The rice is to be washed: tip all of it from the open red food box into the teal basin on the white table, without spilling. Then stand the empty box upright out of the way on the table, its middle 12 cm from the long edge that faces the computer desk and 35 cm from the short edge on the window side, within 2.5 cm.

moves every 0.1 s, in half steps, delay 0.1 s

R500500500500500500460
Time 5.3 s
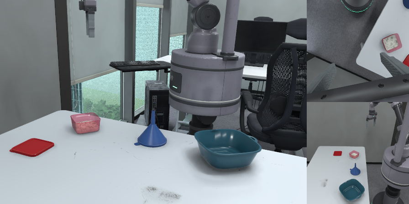C518 R432530580500600500529500404110e507436585

R501504496498502499460
R504512491497506497460
R508526480497514492500
R513540467494520489460
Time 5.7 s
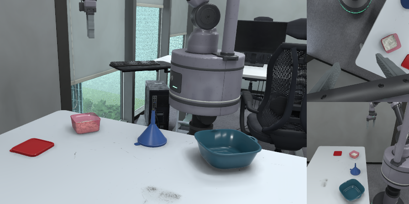C518 R433533578503600498523498403070e505437585

R517552457491526486470
R519558454490530483500
R519562452488532482500
R519562452488532482500
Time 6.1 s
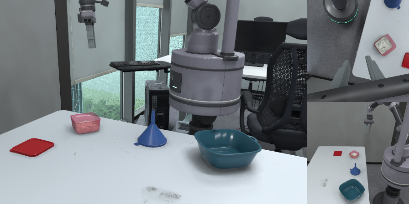C518 R437546568514598489501489401040e499444583

R519562452488532482500
R518562451490532483500
R517562453490532483500
R517562453488532482500
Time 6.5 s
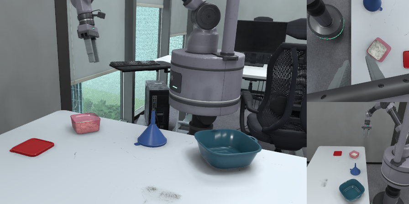C518 R441560557523595478475484405040e492452581

R516562455488532482500
R513560456487532484500
R511560457487534484500
R512558460488534482500
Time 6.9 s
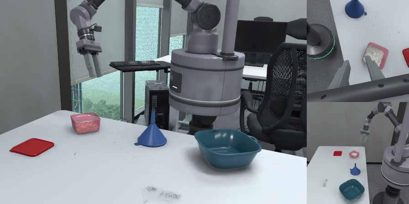C518 R444573547529589463450481416040e485462580

R510558463489532485500
R509556462489532485500
R507556466487532484500
R506554470487532484500
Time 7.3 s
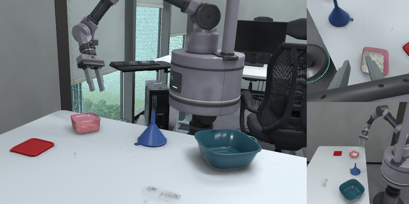C518 R446586539530581450429483432040e480472580

R504550474489532485500
R503546475491530486500
R501536481492524488500
R500522489494516493500
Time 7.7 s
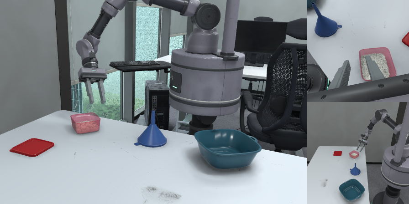C518 R447596534527574438415489449040e477482581

R500510496497508497500
hold
hold
R498502499
R499508497
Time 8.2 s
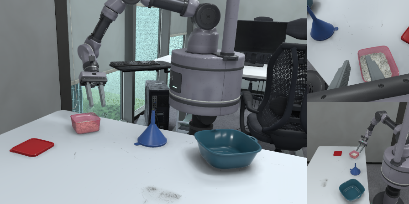C518 R447597533526573436413489452040e476483581

R500516496
R499528493
R500538489
R501540487499502502500
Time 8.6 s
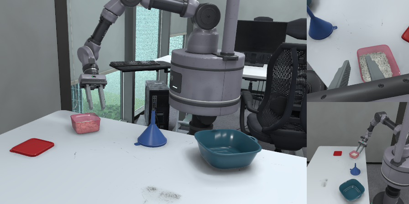C518 R447602532526573436413489452040e475489580

R501538487
R500530489
R500522494500500500460
R501514496
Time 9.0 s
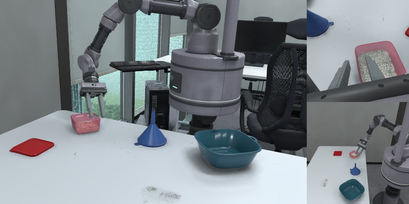C518 R447609529525572436413489453040e475495578

R501506498
hold
R500502500
hold
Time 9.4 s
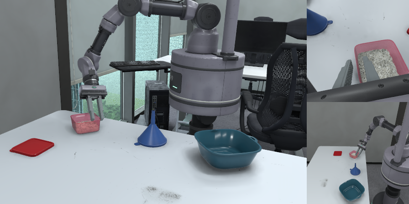C518 R447611529525572436413489453006e475496578

hold
hold
hold
hold
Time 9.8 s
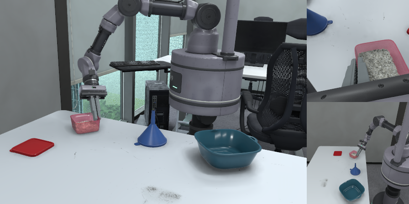C518 R447611529525572436413489453004e475496578

R500492500
R500480500
R503454499500498500500
R507428499500496500500
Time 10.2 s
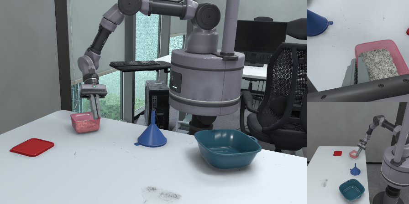C518 R447608529525573436412489453004e475491578

R518408499500490500500
R531400497500484500500
R551404492498482499500
R570416487498480499500
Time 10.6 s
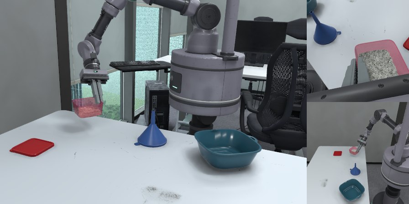C518 R452588528529573439417488446004e481472577

R587432483499480497500
R597448479499480497500
R604464477501482498500
R607476476503484499500
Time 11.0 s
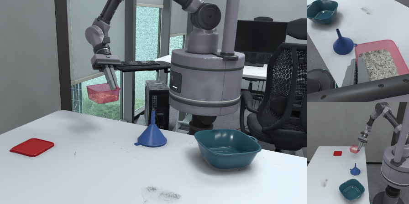C518 R472575525538573443425489435004e490457572

R609484475508486497500
R610488477510488496500
R610492477514488497500
R610496477518488499500
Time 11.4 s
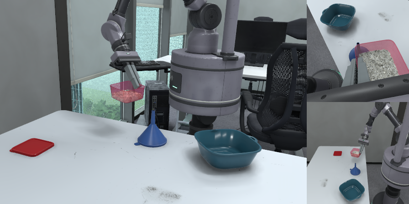C518 R495572519544576452431494428004e500448563

R609498475520488499500
R607500474518488499500
R607504476518490499500
R608508477518490499500
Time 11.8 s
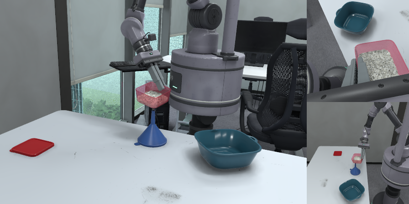C518 R519572514547582468438506422004e513442552

R608510477518490499500
R607512476515490500500
R606514473513492501500
R605516475511492500500
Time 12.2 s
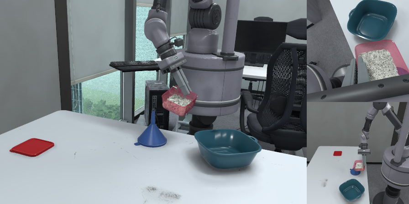C518 R542575509548586483443516419004e527442540

R598518477507492499500
R586518479504492500500
R562514484
R539508490501498498500
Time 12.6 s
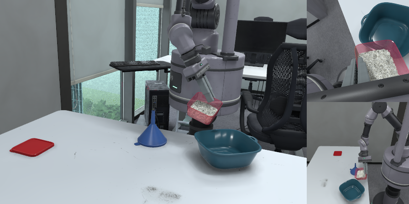C518 R562580504549587492448521417004e538444531

R517502496
hold
hold
hold
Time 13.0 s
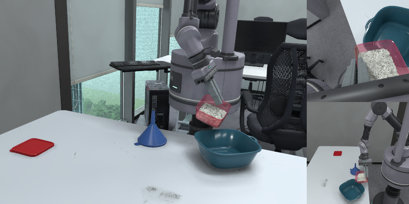C518 R566580503550586492449522417004e539445530

hold
hold
R503498499502502501500
R508496497507506503500
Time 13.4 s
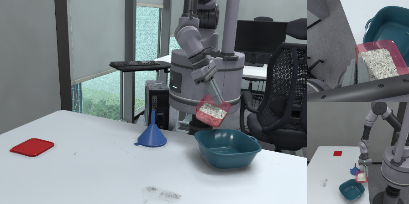C518 R566580503550586492449522417004e540445530

R516492493516510504500
R524488488521516502500
R529486481525520502500
R530488478528520500500
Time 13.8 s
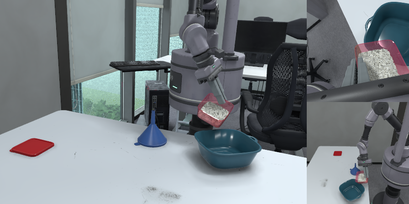C518 R570578501547588499440531426004e545444529

R529490475529520499500
R526490474529522497500
R522490472529522497500
R517490473527522496500
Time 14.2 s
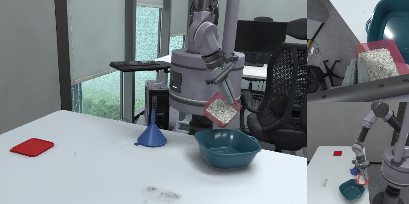C518 R576576496549586512430547446004e549448524

R514492476526520495500
R512492477524518494500
R510494476522518494500
R508496475523518492500
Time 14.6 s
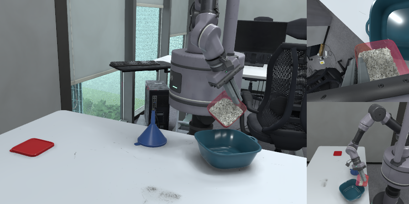C518 R579574490554581522426559467004e549454519

R506496474523518492500
R503496475521518491500
R502498475521518491500
R500500474521518491500
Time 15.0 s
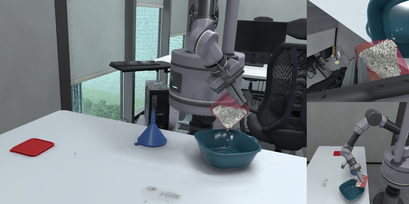C518 R580574485563573528427567489004e546463514

R499500471522516489500
R496500473520516489500
R494502472520518489500
R494502472520518489500
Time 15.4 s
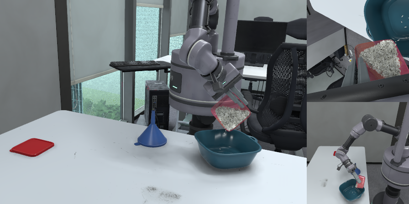C518 R579573479572562531433573509004e542474510

R491502473519518486500
R490502472519518486500
R489502474519518486500
R488502476519518486500
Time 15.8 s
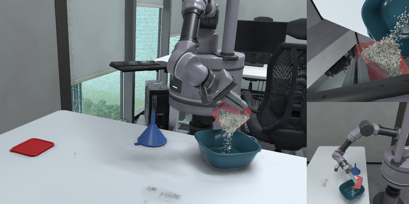C518 R577574472582550529443577529004e536486508

R486502475517518483500
R482500475518518481500
R480502475519520480500
R479502477519520480500
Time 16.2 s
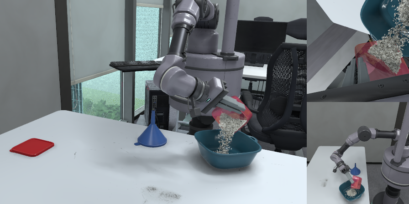C518 R574574467591535524458577547004e531500508

R477504478520522478500
R474504479518522477500
R475506481516520476500
R478506485515518478500
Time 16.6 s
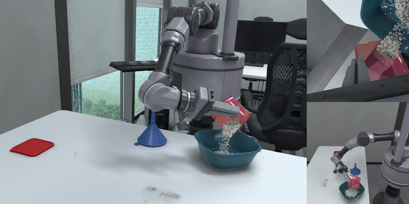C518 R568575462598516512479575563004e525515510

R485506490510514485500
R491504496506510490500
R496502499
hold
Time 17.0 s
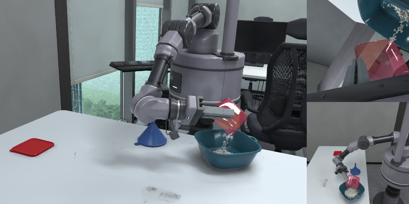C518 R565576460600505504494571570003e523521512

R500500500
hold
hold
hold
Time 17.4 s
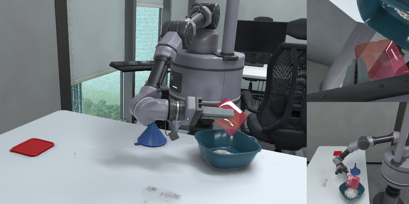C518 R565576460600505504494572570003e523521512

R504498501499500504500
R509496506494498509500
R515492510491494518500
R521486513486492524500
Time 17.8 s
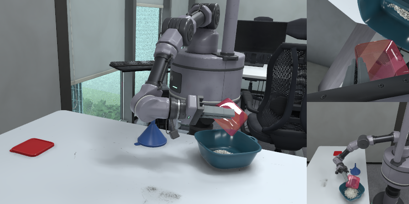C518 R567575461599510505490573567003e524512511

R527480517483490527500
R529476520481490531500
R530474523478488532500
R526472526479488530500
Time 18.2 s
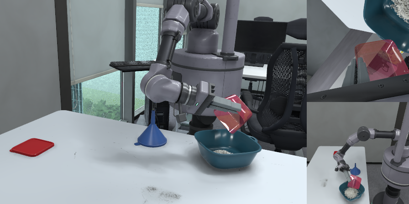C518 R573571465595531507470577556003e529488510

R519472529479488530500
R510470534479490530500
R497472540477490530500
R485474543477488530500
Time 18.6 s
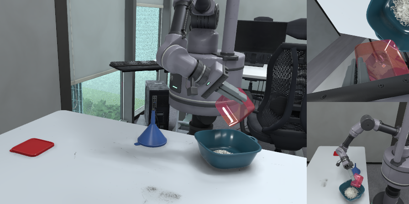C518 R576565471585553507449576540003e535465516

R470478548477488530500
R458482550476488527500
R447490552476488527500
R436498552476490527500
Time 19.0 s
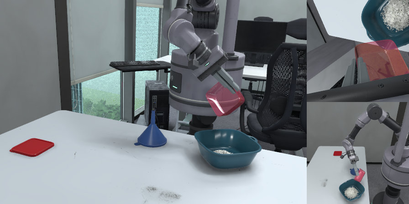C518 R569561482571570501431569521003e537448528

R425504552476490527500
R418506553474488528500
R410508552474490528500
R404510552474490526500
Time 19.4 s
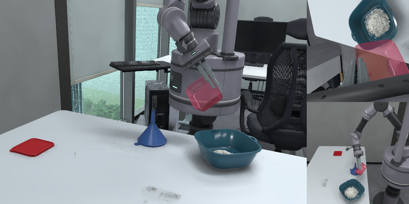C518 R552562493556582489418557503003e533438541

R400512550475490524500
R398514550475490524500
R397514547474490526500
R396516544472490526500
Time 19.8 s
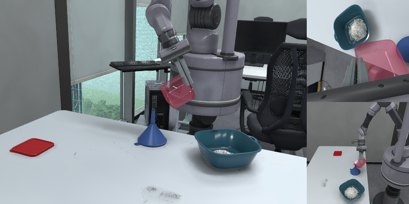C518 R531564504543587475410540487003e526435551

R395518542473492524500
R394520537474492522500
R395522536471490523500
R396528534470490522500
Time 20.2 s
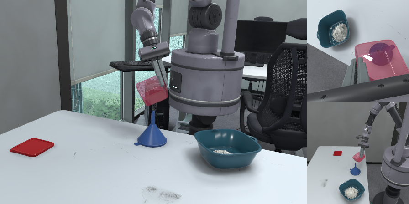C518 R508568513531586459406521474003e513438560

R397538530470492522500
R402548525470494520500
R409558524474494517500
R414568521476494516500
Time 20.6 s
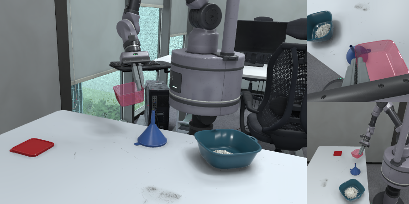C518 R487577519522578442406501465003e495451568

R422578518482496512500
R431584516490500509500
R450588512495500507500
R468586509
